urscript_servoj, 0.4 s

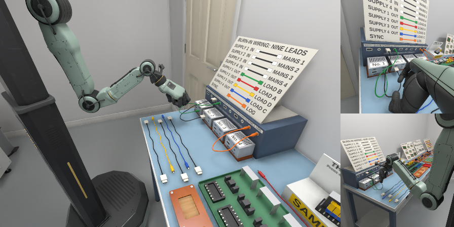R joints 46 0 123 -6 -84 37, 430 -344 109, 29 8 -95, 20 -98 -2, 15, tips 22 32 128, 23 81 130, 7 52 90, -13 48 80. Torso joints 711. Base. Camera -209 -826 547, 64 55 -53, 63 -77 -4
servoj([0.7982, -0.0023, 2.1527, -0.1121, -1.4737, 0.6494])
rq_move(221)
set_thumb([0.022, 0.032, 0.128])
set_index([0.023, 0.081, 0.130])
set_middle([0.007, 0.052, 0.090])
set_ring([-0.013, 0.048, 0.080])
set_torso([0.711])
set_base([0.000, 0.000, 0.0000])

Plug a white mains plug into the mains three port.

servoj([0.9441, -0.0491, 2.1411, 0.1814, -1.4288, 0.2845])
set_index([0.023, 0.080, 0.130])
set_ring([-0.014, 0.048, 0.079])
set_base([0.000, 0.000, 0.0004])
